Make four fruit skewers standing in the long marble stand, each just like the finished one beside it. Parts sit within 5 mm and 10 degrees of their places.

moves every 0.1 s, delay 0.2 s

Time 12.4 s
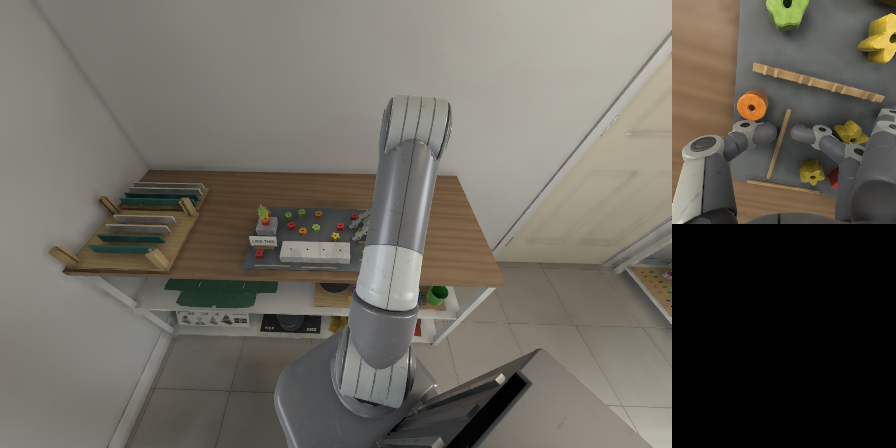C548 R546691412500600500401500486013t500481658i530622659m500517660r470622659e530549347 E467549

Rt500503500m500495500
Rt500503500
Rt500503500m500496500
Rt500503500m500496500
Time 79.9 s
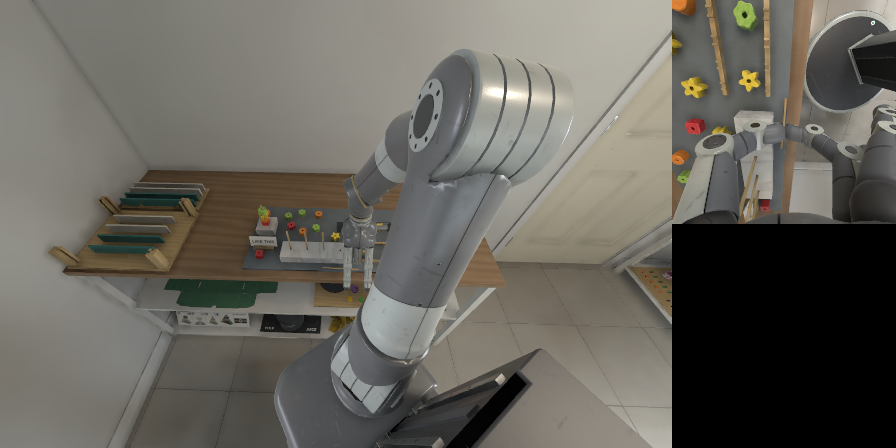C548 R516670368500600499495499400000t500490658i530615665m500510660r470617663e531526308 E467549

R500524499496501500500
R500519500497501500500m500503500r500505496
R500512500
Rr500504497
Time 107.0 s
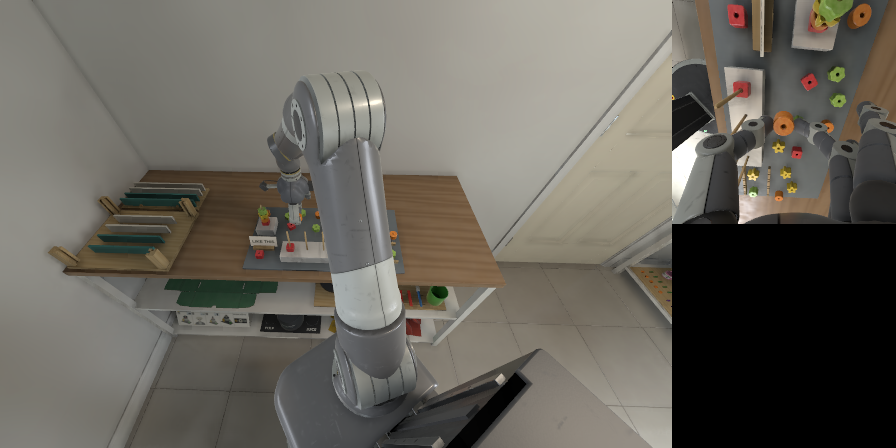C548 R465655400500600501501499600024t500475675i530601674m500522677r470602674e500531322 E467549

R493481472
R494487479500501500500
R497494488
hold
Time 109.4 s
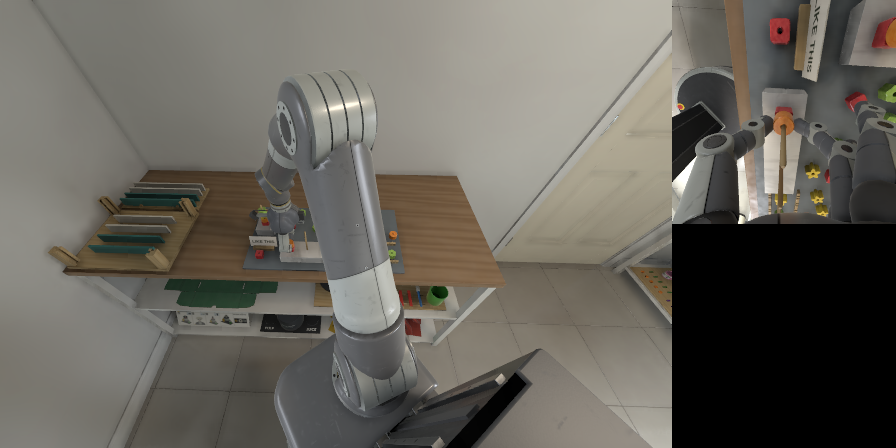C548 R459672385500600500504500600024t500475675i530600675m500522677r470602674e496534325 E467549

Rt500499500m500501500r500501500
R500499500t500498500m500502500
R500498500t500497500m500503500
R500491500t500496500m500503500r500499501
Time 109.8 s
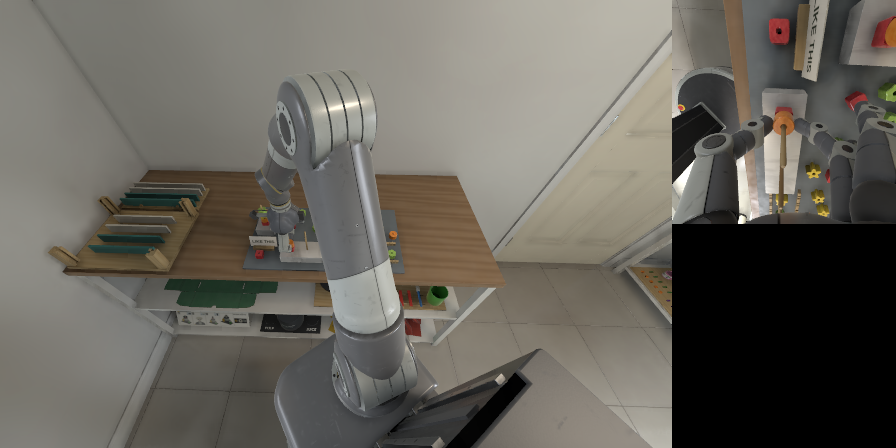C548 R459672385500600500505500600027t500474675i530600675m500524678r470603674e496534325 E467549

R500482500i500505497m500503500r500503498
R500469500i500512493r500510493
R501459500500502500500i500514491m500502500r500514491
R507454502500504500500i500513491r500513491
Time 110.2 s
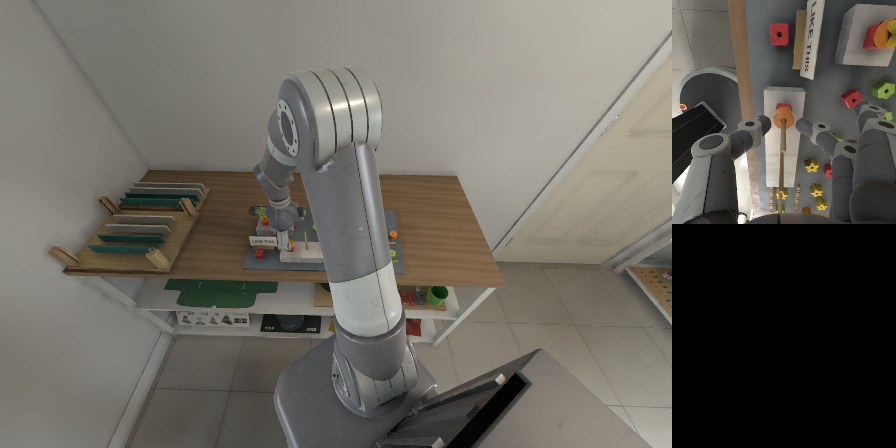C548 R459664385500600500505500600034t500470676i530604672m500527678r470602674e498531320 E467549

R515458506500504499500r500516488
R528472512499504499500i500508494r500510492
R539487516499504500500r500507494
R546500519499504500500i500505496r500506495
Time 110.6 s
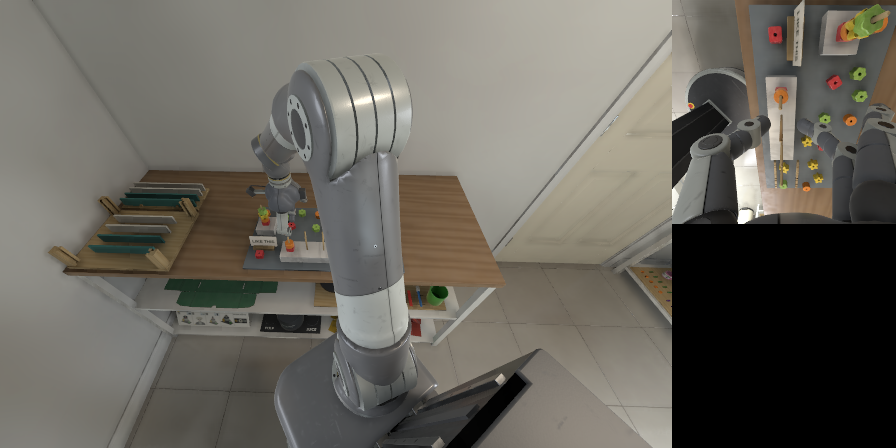C548 R463648387500600501510499600036t500469676i530613667m500528678r470616665e501527313 E467549

R547506518500504500500i500505496r500505495
R546510518500504500500i500505496
R545512518500503500500r500502498
R545513518500503499500i500505496
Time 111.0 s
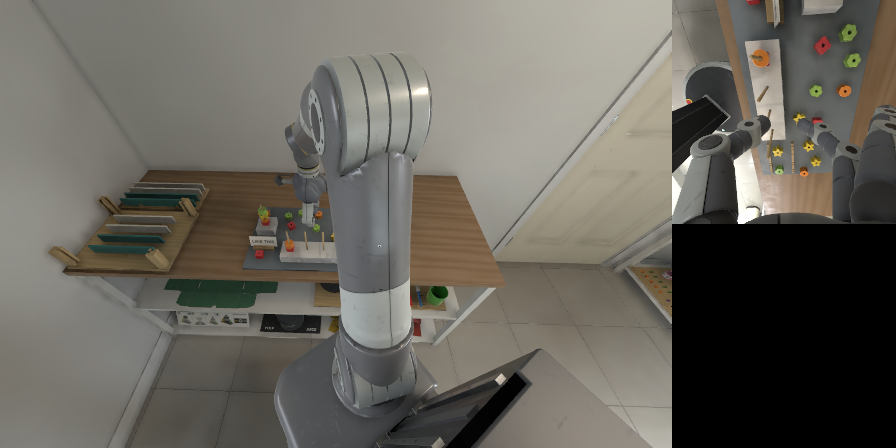C548 R485649395499600500517500599036t500469676i530620661m500528678r470623658e507527314 E467549

R544514518500504499500
R544516517501504500500
R543519517501504500500
R540524516500504499500i500502498
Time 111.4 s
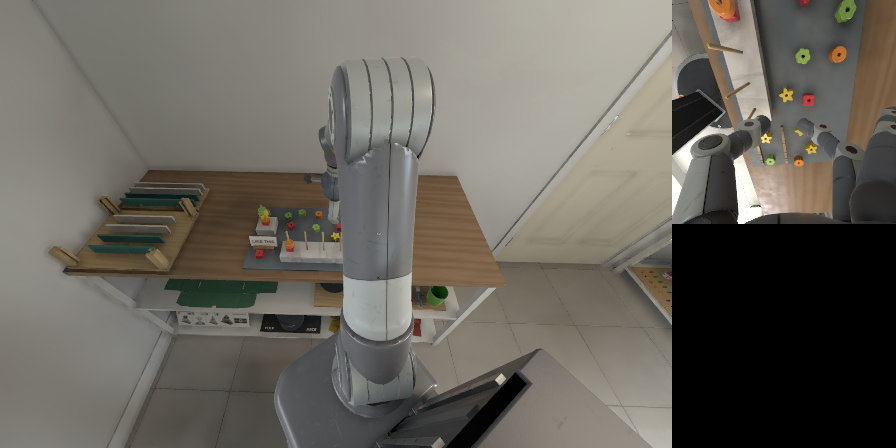C548 R503654402500600500521500598036t500469676i530623658m500528678r470625657e510529320 E467549

R535529514500504499500
R527532511501503500500
R519531507501503500500e511513520
R509527503i500503497
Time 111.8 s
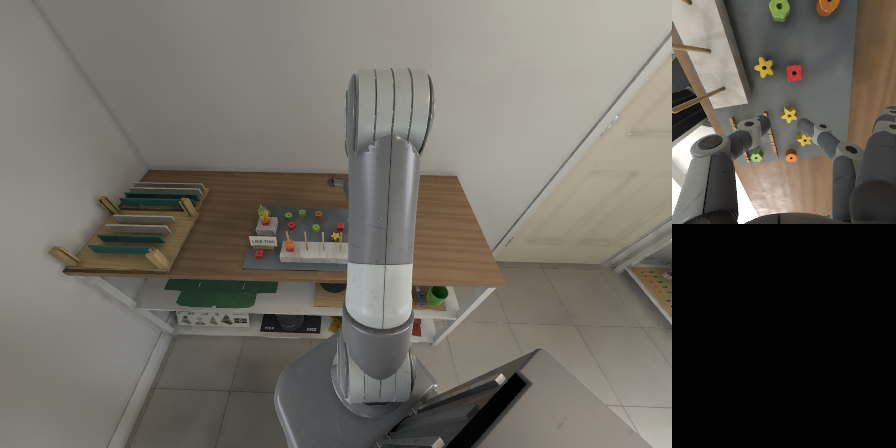C548 R520666408500600499527501596036t500469676i530623659m500528678r470625657e515534330 E467549

R504521501501502500500
R501511500
hold
hold
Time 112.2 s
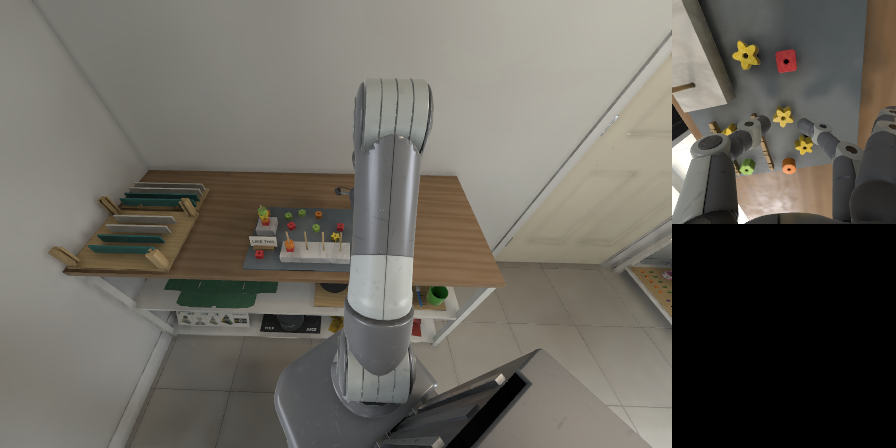C548 R524677410500600500530500595036t500469676i530622659m500528678r470625657e518540338 E467549

hold
R499509500
R500519500
R500522500
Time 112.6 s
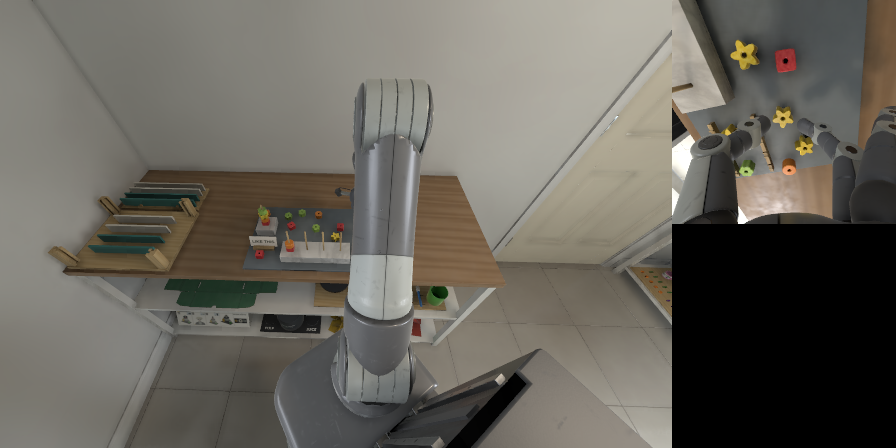C548 R524677410500600500530500595036t500469676i530622659m500528678r470625657e518540338 E467549

R500517500
R500509500
R500503500
hold
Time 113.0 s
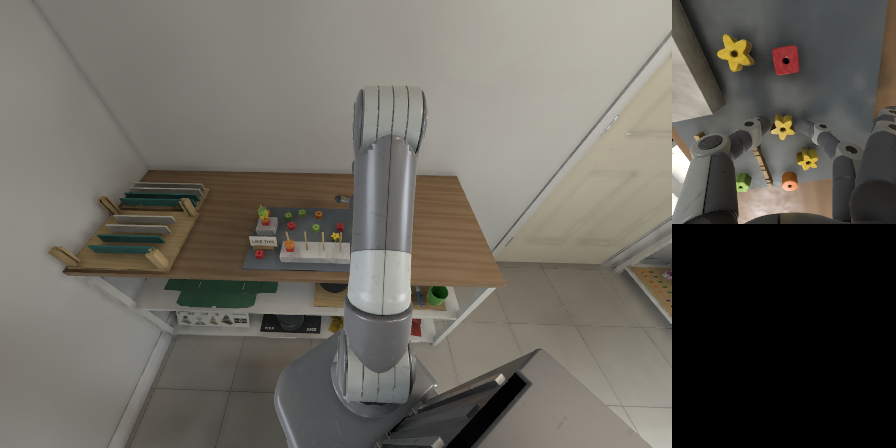C548 R523685410500600500530500595036t500469676i530622659m500528678r470625657e518543342 E467549

hold
Rt500503500i500502498m500496500
Rt500504500
Rm500496500
Rt500504500m500496500
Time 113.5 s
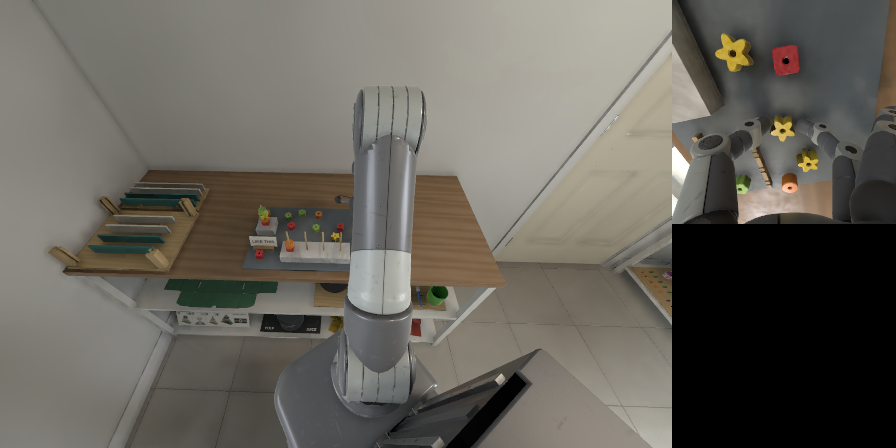C548 R524686410500600500530500595033t500470675i530622659m500527678r470625657e518544343 E467549

Rt500504500m500496500
Rt500504500m500496500
Rt500504500m500496500
Rt500504500m500496500
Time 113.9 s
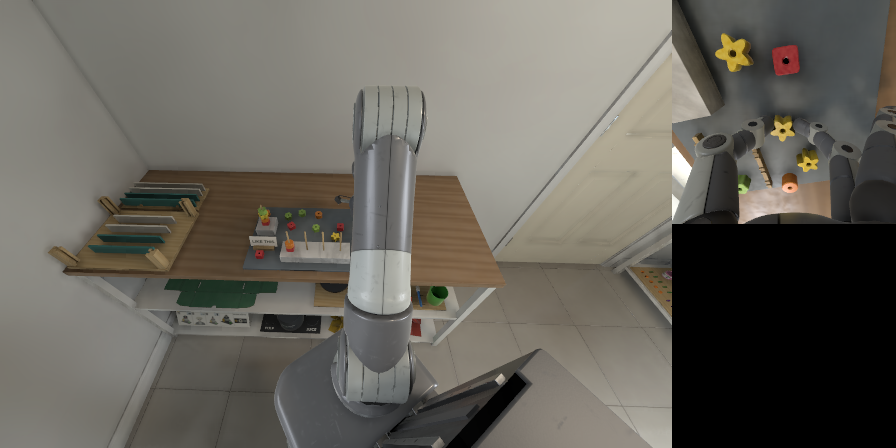C548 R523686410500600500530500595023t500475675i530621660m500522678r470625657e518544343 E467549

Rt500504500m500496500
Rt500500501m500499500
Rt500502499i500501499m500494498r500497503
Rt500504498i500497503m500492497r500493506
R500499500i500493506r500493506
R500490500t500506498i500492506m500491497r500492506
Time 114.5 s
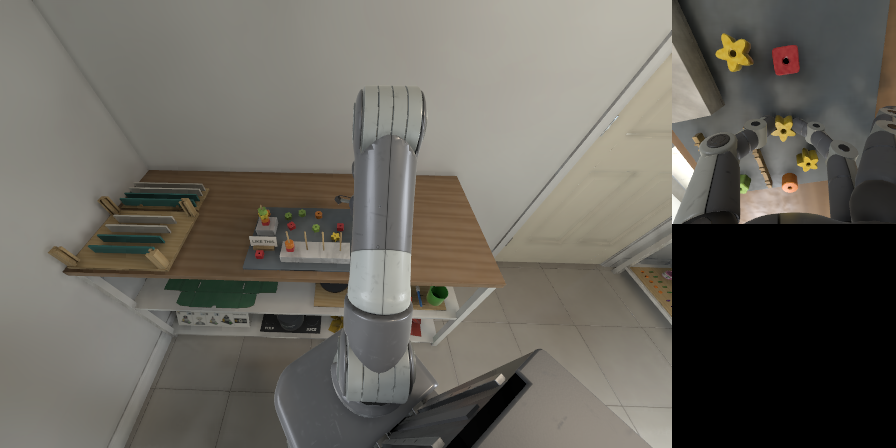C548 R524686410500600500530500595018t500478676i530621661m500519678r470624658e518544343 E467549

R500478500500499500500i500492506r500492506
R500463500500498500500i500493505r500492506
R497453499500497500500t500503499i500495503m500495498r500492505
R485453494500495500500i500499501r500492505
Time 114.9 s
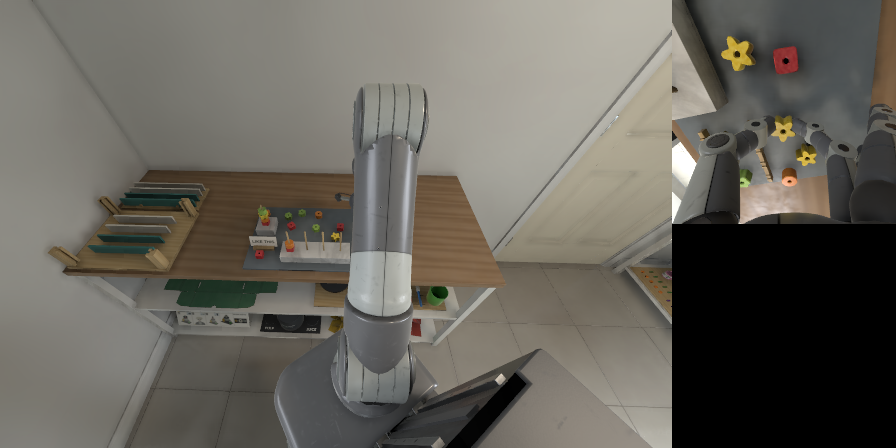C548 R524681410500600500529500596017t500478675i530613667m500518678r470615664e518542340 E467549

R472459489499494499500t500504499m500493498
R461469485499495499500t500505499i500498501m500492498r500493504
R454477483499495500500t500506498i500499500m500491497r500493504
R451483481499495500500t500505498i500499500m500492497r500493503
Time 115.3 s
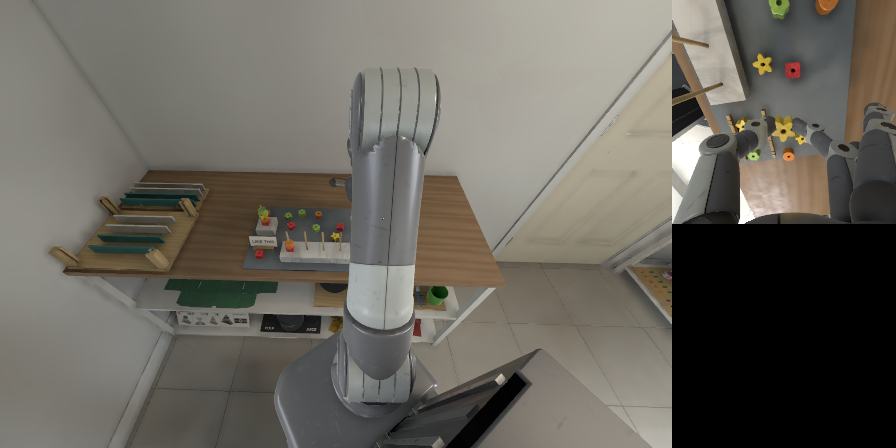C548 R517662408500600501523499597017t500478675i530610669m500519678r470606670e515533328 E467549

R451486480500495500500t500504499m500493498r500495502
R450488480500496500500t500503499i500506496m500494498r500499501
R450488481499496500500i500509494m500495498r500504498
R450488481499495501500i500510493r500506497
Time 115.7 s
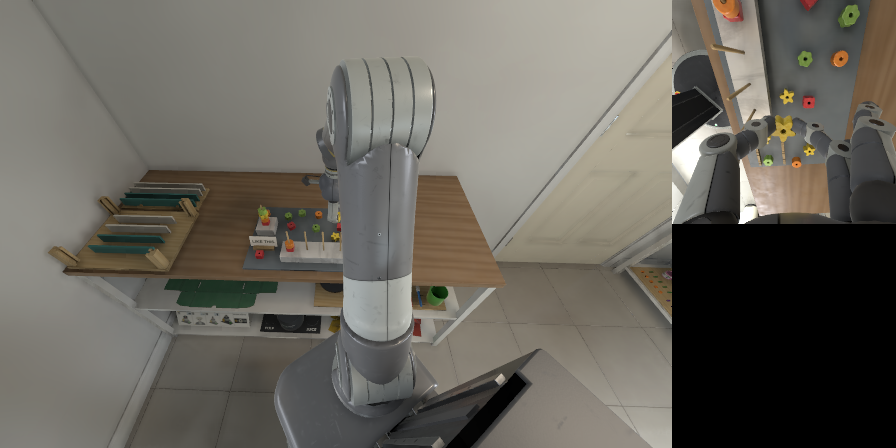C548 R496653399500600501516499599017t500479675i530603673m500518678r470598674e509528318 E467549

R450489481500495501500i500509494r500506497
R453489481500496500500r500505497
R458490483499497500500
R467493488499497501500
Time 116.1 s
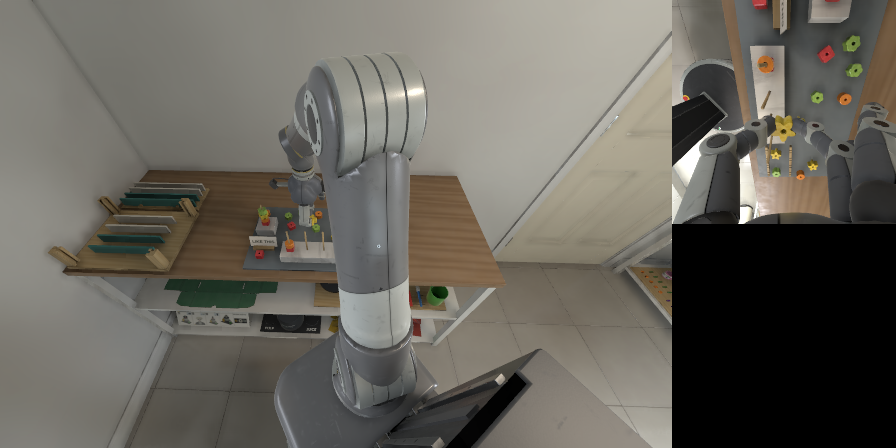C548 R474648391500600501509499600017t500478675i530609670m500519678r470603672e505526312 E467549

R477495491
R488497495500499500500
R496499499500499500500
hold
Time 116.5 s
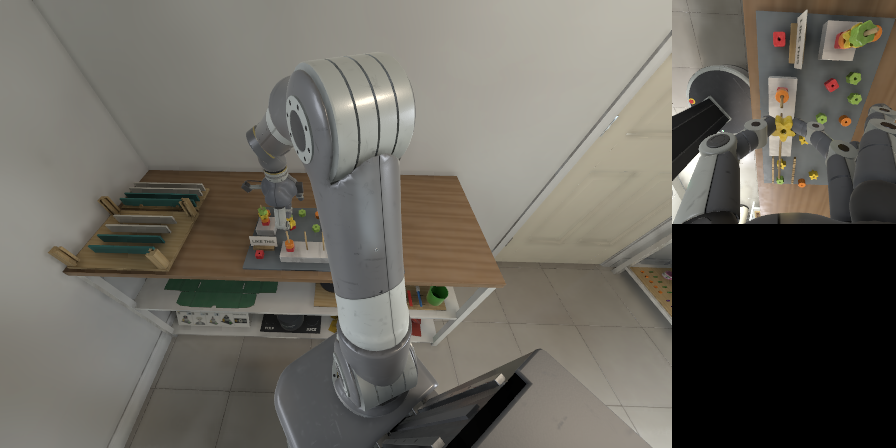C548 R459644385500600500505500600017t500478675i530614666m500519678r470606670e501526310 E467549

hold
R497507500
R494514499
R495516500
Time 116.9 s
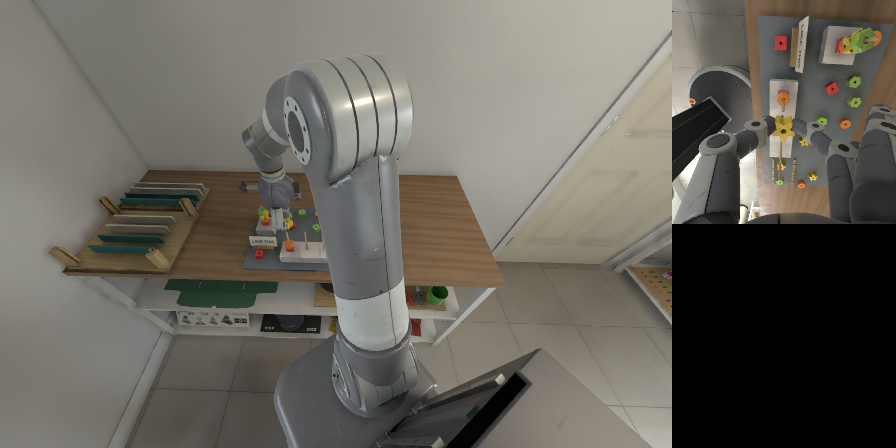C548 R458645385500600500504500600017t500478675i530614666m500519678r470606670e501526311 E467549

R497514500
R499512500
R500511500
R501515500
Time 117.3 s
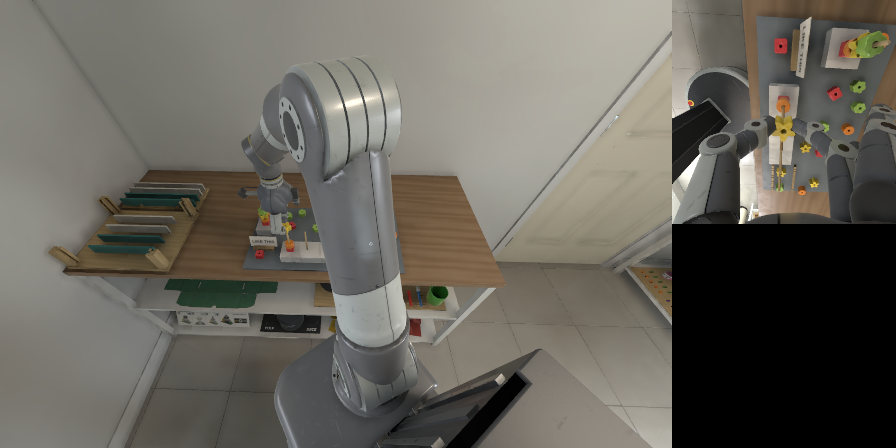C548 R456651385500600500504500600017t500478675i530614666m500519678r470606670e499528315 E467549

R501522499
R501527500
R501526500e498508514
R501521499i500501499r500501500
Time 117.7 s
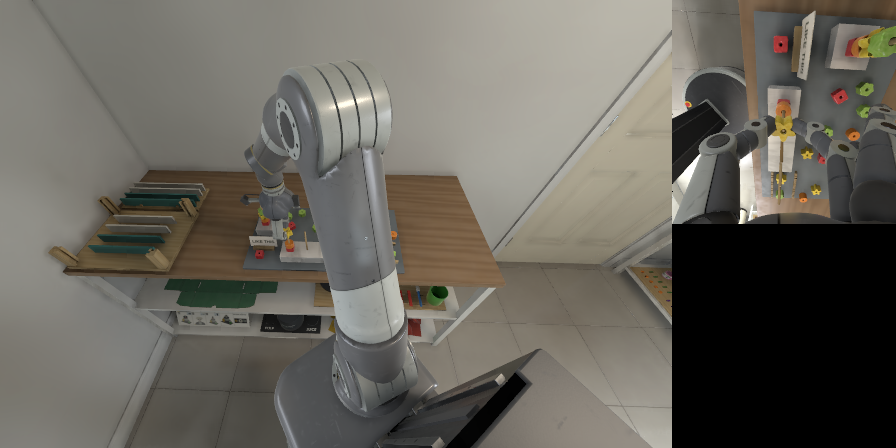C548 R456659385500600500504500600017t500478675i530614666m500519678r470606670e497530319 E467549

R501513500
R500506500
hold
Rt500504499i500502498m500494498r500499500
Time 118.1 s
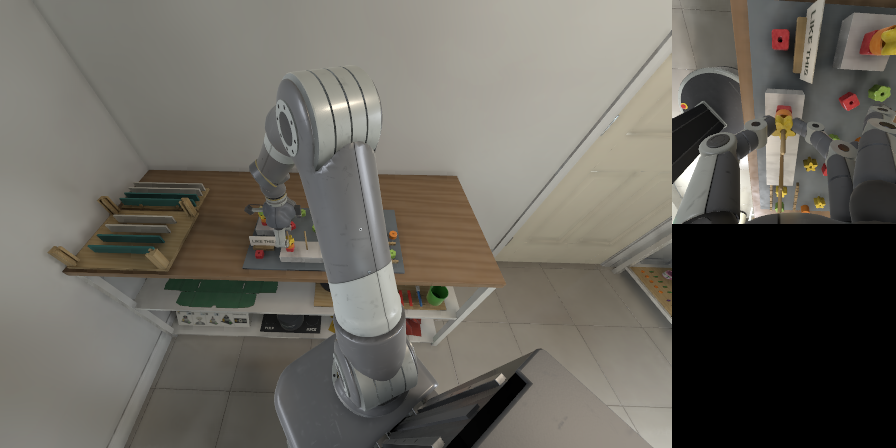C548 R457667385500600500504500600017t500478675i530612668m500518678r470607670e496532323 E467549

Rt500505499i500502499m500492498r500498501
Rt500504499i500501499m500494498
Rt500501500i500502499m500498500r500501500
R500501500500501500500t500499500m500501500
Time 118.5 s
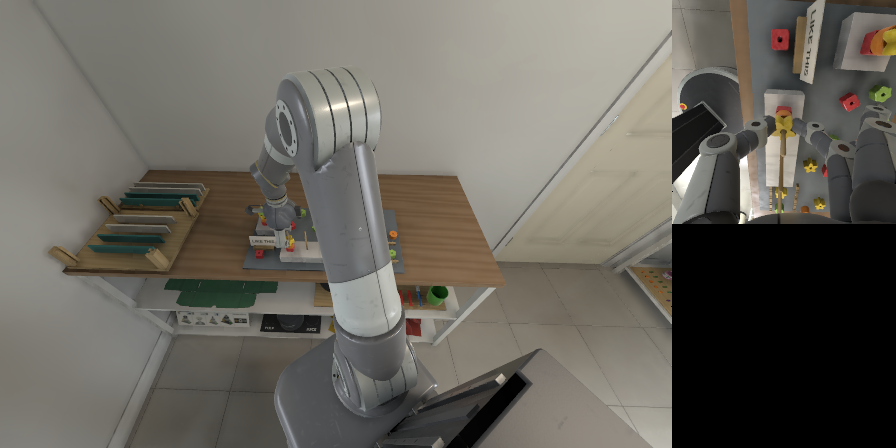C548 R457667385500600500504500600017t500479675i530611668m500518678r470606671e496532323 E467549

R500500500t500497500i500499501m500502500
R500498500500500500500t500496500i500499501m500504500
R500491500t500495500m500504500
R500482500t500493500i500506495m500508500r500508494
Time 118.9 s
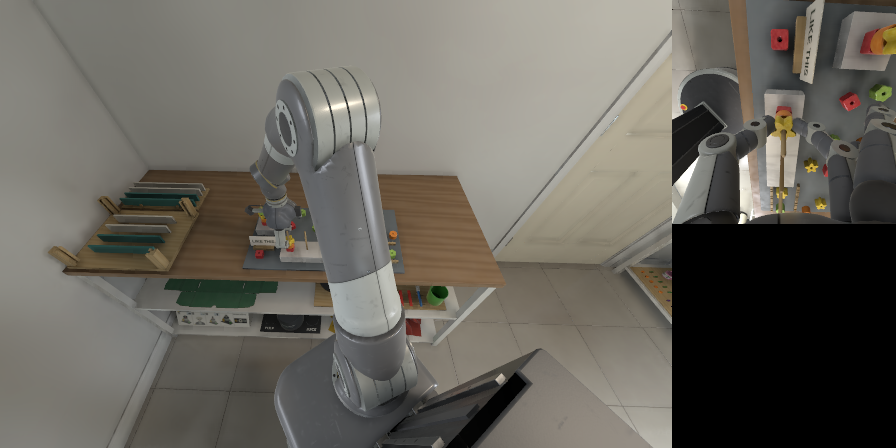C548 R457667385500600500505500600020t500477676i530612668m500520678r470607670e496532323 E467549

R500471500500504500500i500507494r500511492
R501464501500509500500i500510492r500512491
R504463505500513500500i500510492r500511492
R508468511500516500500t500499500i500508494m500501500r500507494
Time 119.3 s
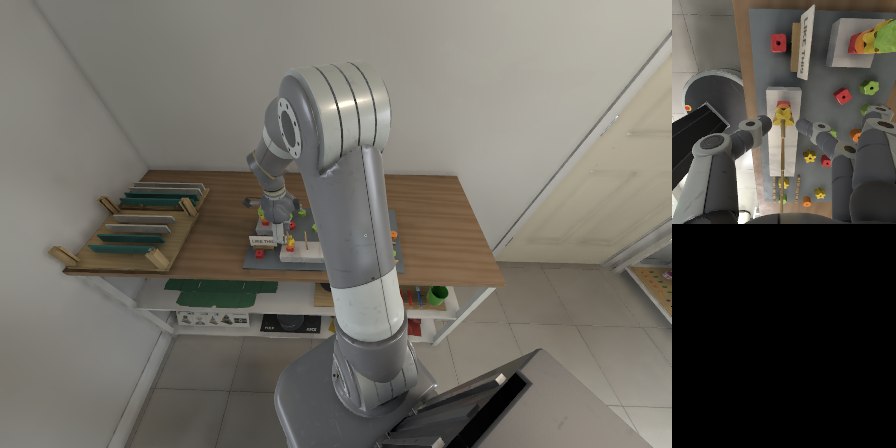C548 R457655385500600501511500599035t500470676i530613666m500528678r470617664e499529316 E467549

R515483520499517500500i500505496r500505496
R521499528499517500500i500505496
R525511533499517500500r500504496
R527518535500517500500r500503497
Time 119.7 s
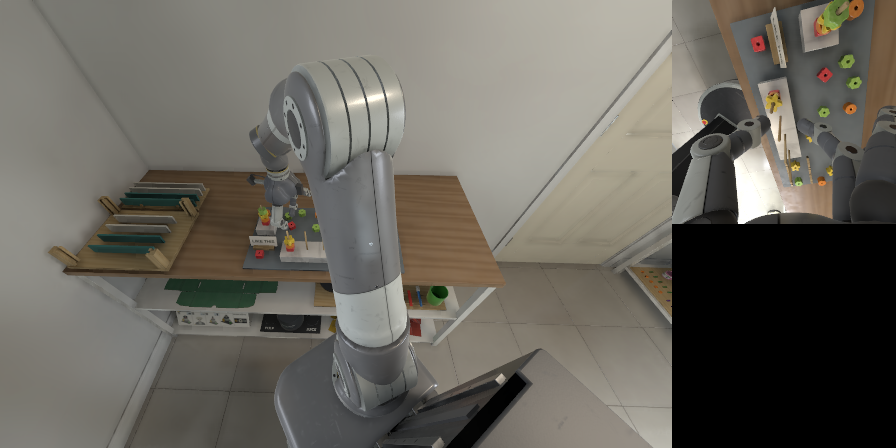C548 R463647393500600500536500593036t500469676i530622660m500529678r470622659e500528316 E467549

R527524533501516500500
R525529531501516500500r500504496
R520533526501516500500r500504496
R515535520500516500500
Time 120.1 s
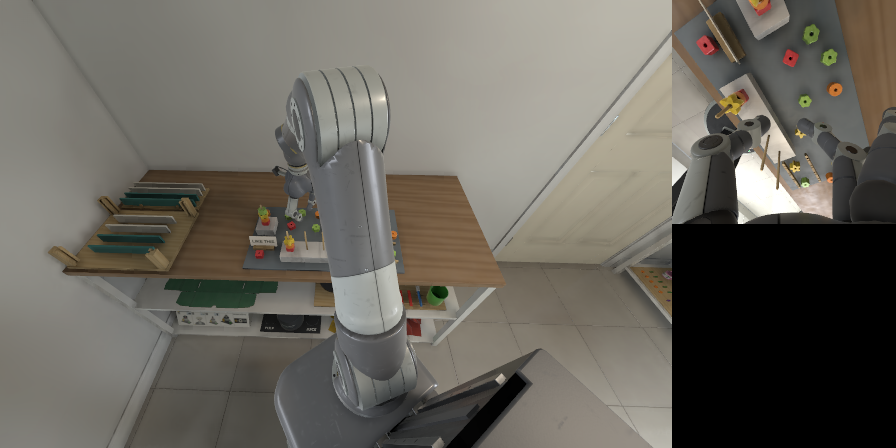C548 R475657408500600500558500581036t500469676i530625657m500529678r470622660e499535328 E467549

R511533513501513499500
R506529507501510499500
R502523503501507500500
R501518502501505500500
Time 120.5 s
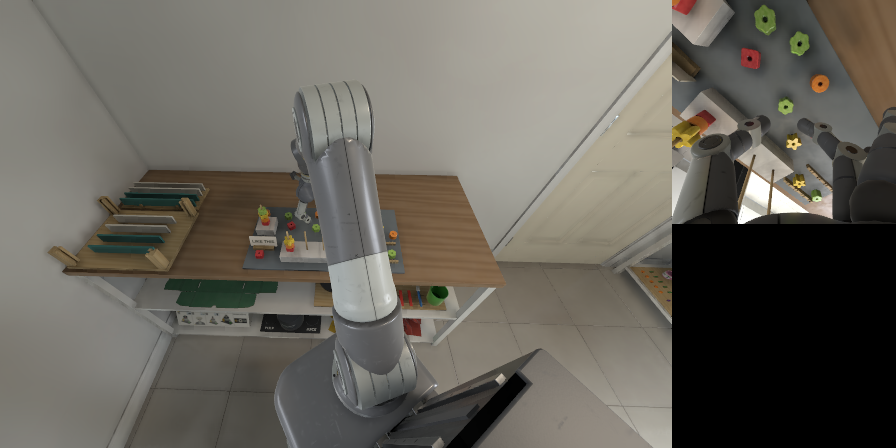C548 R480672414500600499573500568036t500469676i530625657m500529678r470622659e497542338 E467549

R501509500501503500500
hold
hold
R500500500
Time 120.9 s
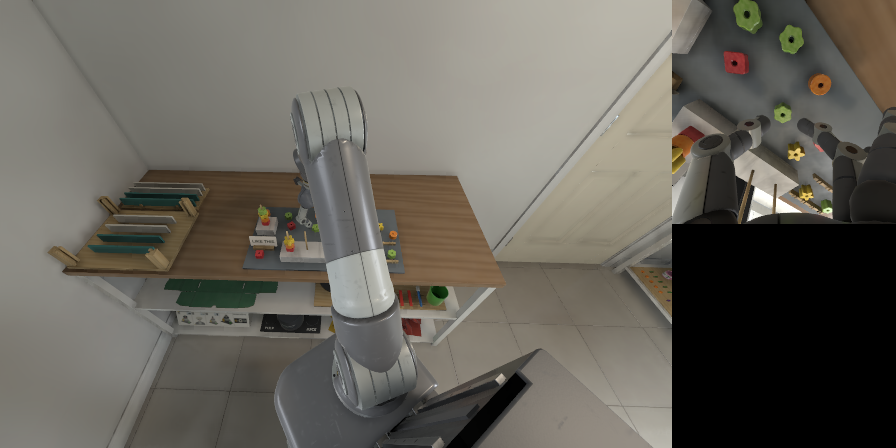C548 R480676414500600500577500564036t500469676i530625657m500529678r470622659e496544340 E467549

R500502500
R500509500500498500500
R500517500500497500500
R500521501500497500500
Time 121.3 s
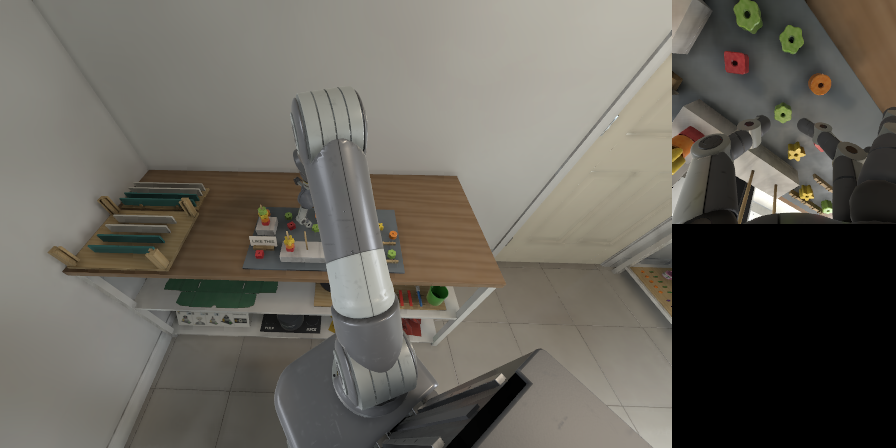C548 R480678414500600500576500565036t500469676i530625657m500529678r470622659e496544341 E467549

R500519500e502509511
R500511500
hold
R499500499
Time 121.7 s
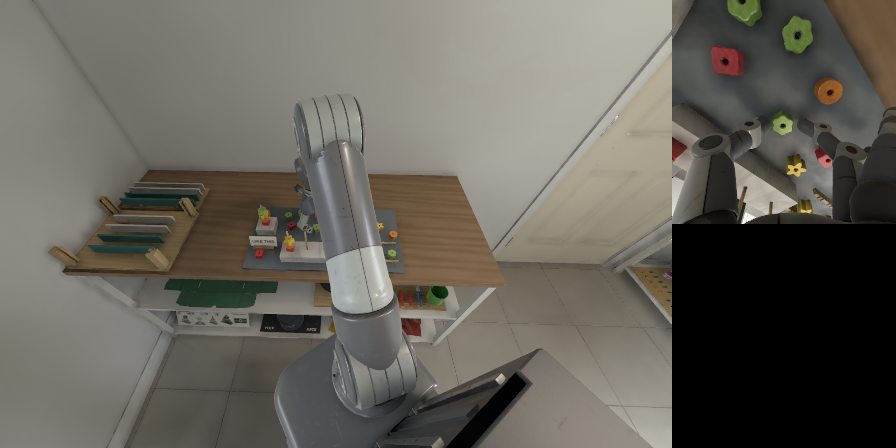C548 R480686414500600500574500567036t500469676i530625657m500529678r470622659e496548345 E467549

hold
R500500500
hold
Rt500505500m500495500r500503497
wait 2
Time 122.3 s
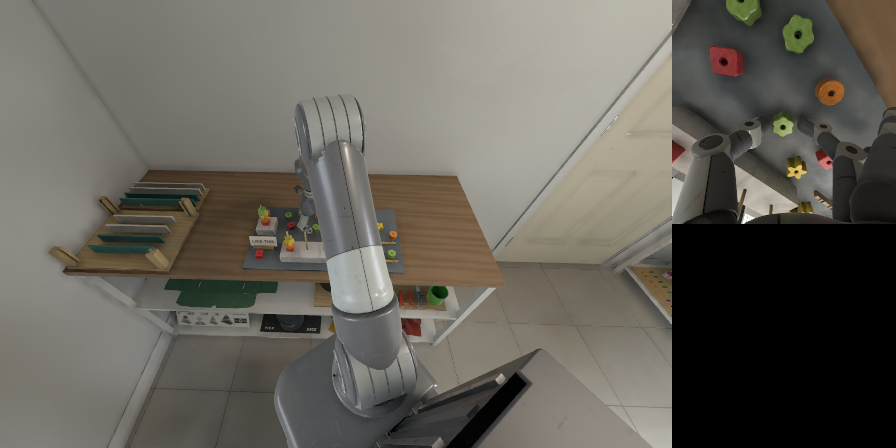C548 R480686414500600500574500567036t500469676i530625657m500529678r470622659e496548345 E467549

Rt500505500m500495500r500503497
Rt500505500m500495500
hold
Rt500501499m500498499
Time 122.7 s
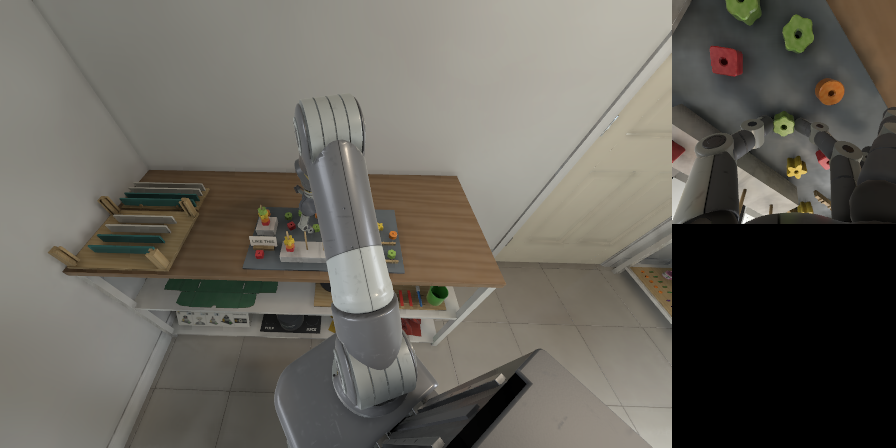C548 R480686414500600500574500567025t500475676i530625657m500523678r470621660e496548345 E467549

Rt500503498i500497503m500493497r500502498
Rt500506498i500493506m500489496r500498502
Rt500507498i500493506m500489496r500494505
R500495500t500507498i500492506r500492506
R500485500t500507498i500492506r500492506
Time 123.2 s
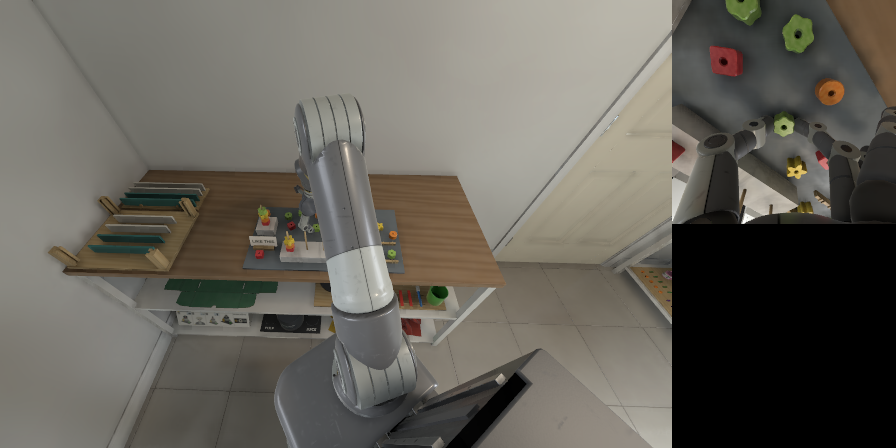C548 R480686414500600500574500567022t500476675i530622659m500521677r470619662e496548345 E467549

R500474500500497500500i500492506m500490497r500494504
R500465500500491500500i500492505r500495503
R499460498500486500500i500492505r500496503
R496458494499483500500i500493505r500495503
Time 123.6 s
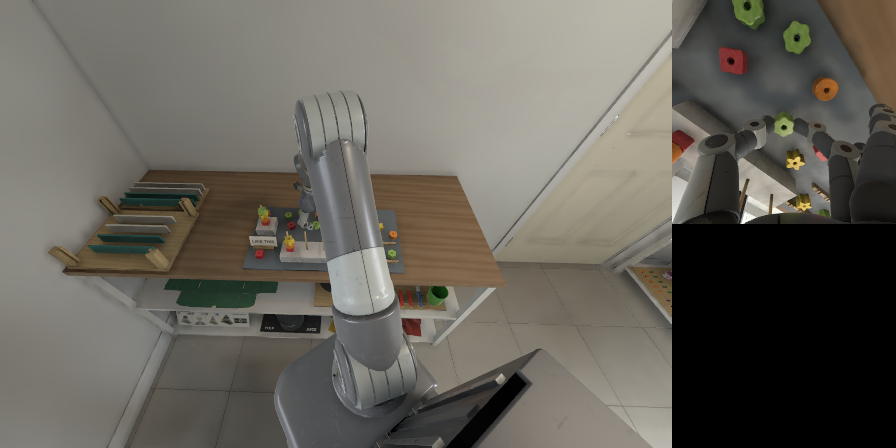C548 R480679414500600500573500568021t500477675i530613667m500521677r470611668e497545342 E467549

R492461487499482500500i500492505r500495503
R487467480500482500500i500495503r500499500
R483474474500482500500i500501499r500505497
R480478470499482500500i500501499
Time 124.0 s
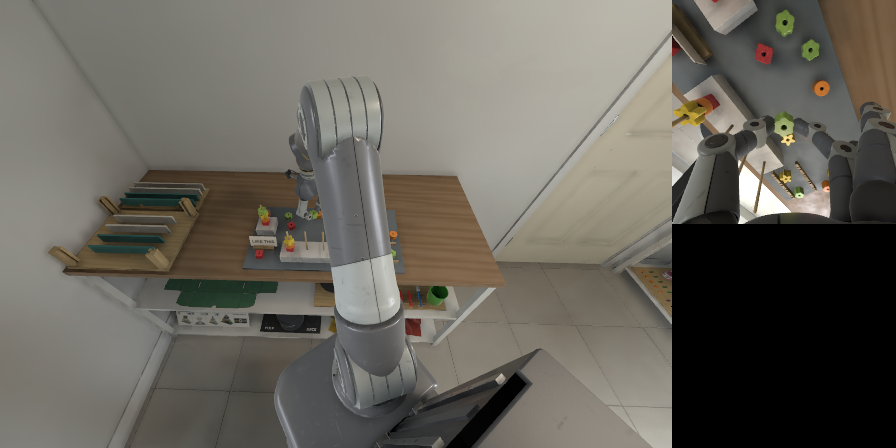C548 R478662411500600500554500584021t500477675i530605672m500521677r470603673e501537332 E467549

R479480468499482499500i500499500
R479482468499482499500
R480484469499484500500i500497501
R483487474499487500500i500496502
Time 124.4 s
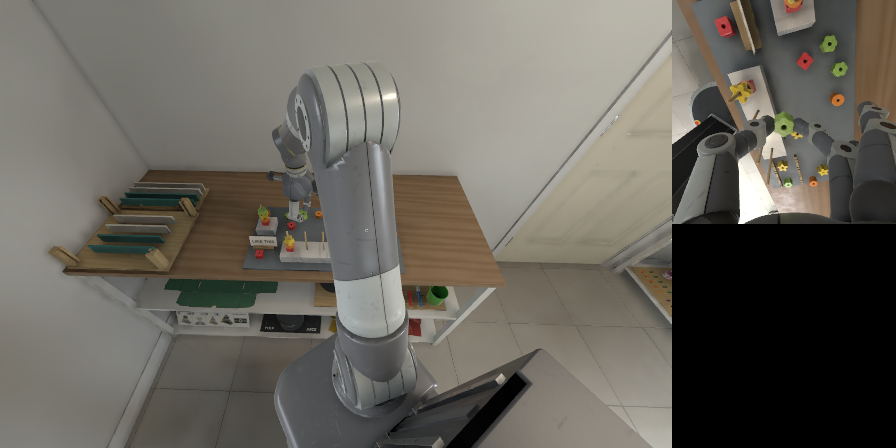C548 R468650397500600501526499597021t500477675i530601674m500521677r470607671e502529318 E467549

R487490480499490500500
R490493485499492500500i500496502
R495496491500495500500
R498498497
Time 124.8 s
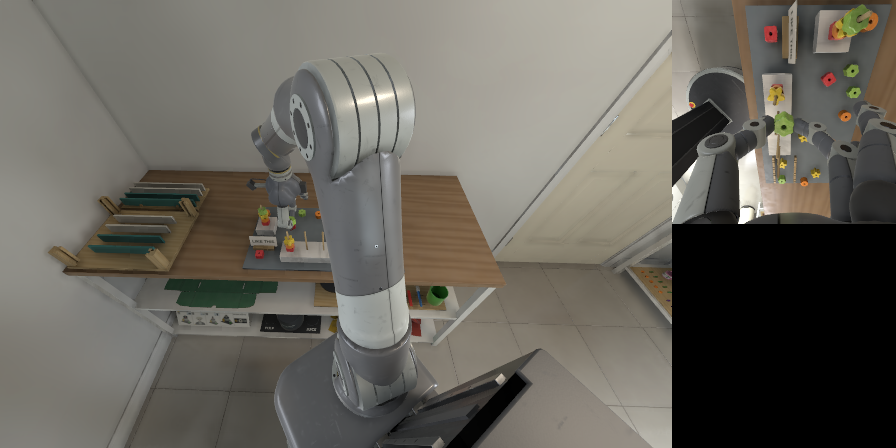C548 R462645387500600500509500600021t500477675i530598675m500521677r470608671e502526312 E467549

hold
R500500500
hold
R498504500
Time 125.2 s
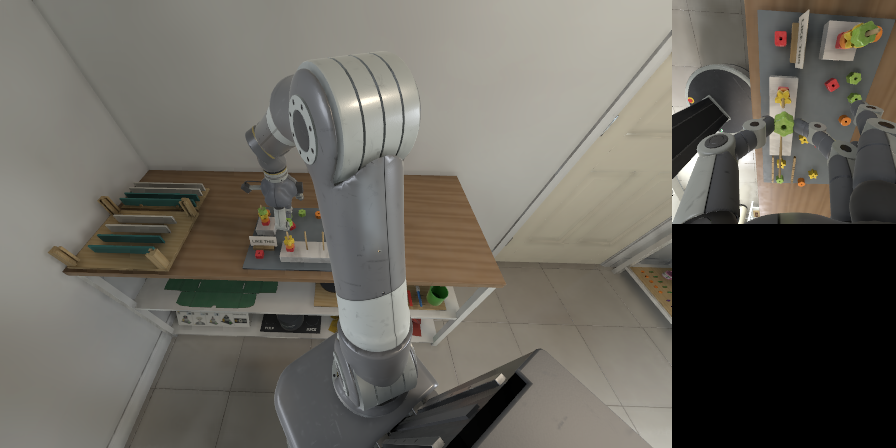C548 R461644385500600501504499600021t500477675i530596676m500521677r470608671e502526310 E467549

R495511500
R494516499
R496516499
R498514499
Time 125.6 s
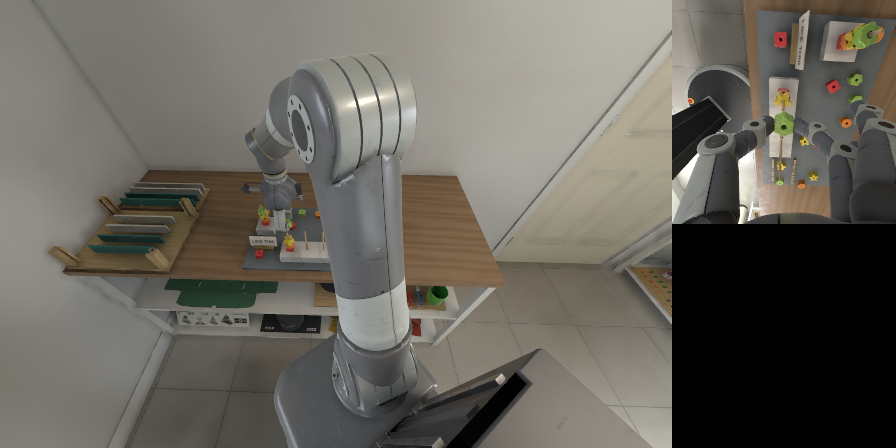C548 R460646385500600500504499600021t500477675i530596676m500521677r470608671e502526311 E467549

R499511500
R500514500
R500521501
R501523500
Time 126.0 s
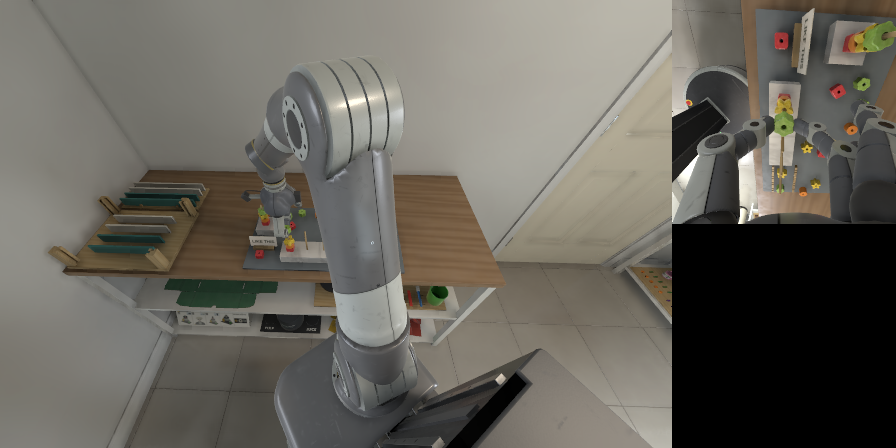C548 R458653385500600500504500600021t500477675i530596676m500521677r470608671e500528315 E467549

R501518500
R500510500
hold
hold
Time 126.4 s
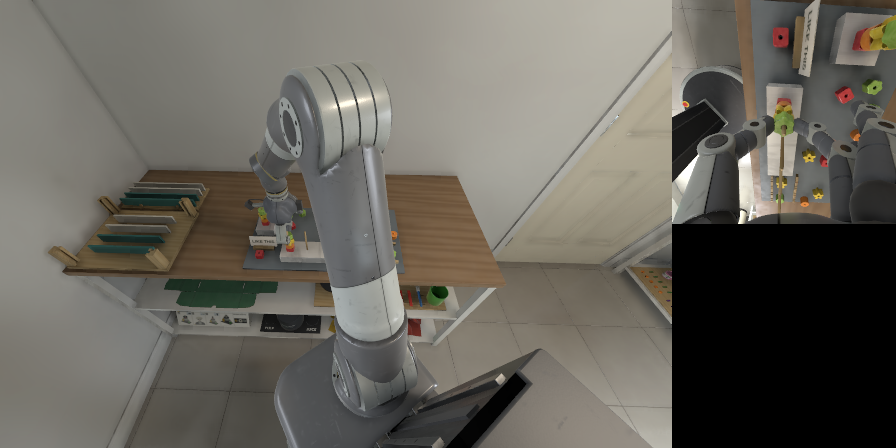C548 R459662385500600500504500600021t500477675i530596676m500521677r470608671e498530319 E467549

hold
Rt500505499i500499500m500492498
Rt500502499m500497499
R500500500t500499500i500501500m500501500
R500498500t500498500i500501500m500502500
R500491500t500497500m500503500
R500482501500501500500t500496500m500504500
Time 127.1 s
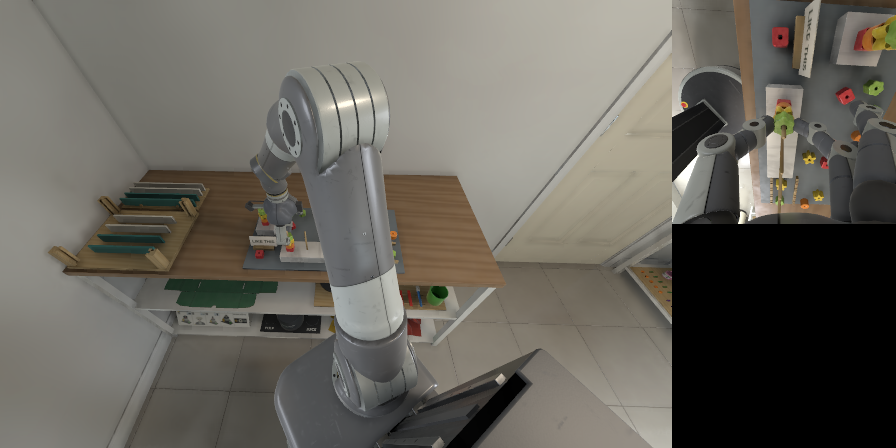C548 R458662385500600500504500600023t500476675i530596676m500522678r470608671e498530319 E467549

R500473503500506500500t500494500i500514492m500506500r500508494
R500470507500511500500i500521487r500507495
R498477520499515500500i500520487r500513490
R496486533499517500500i500516489
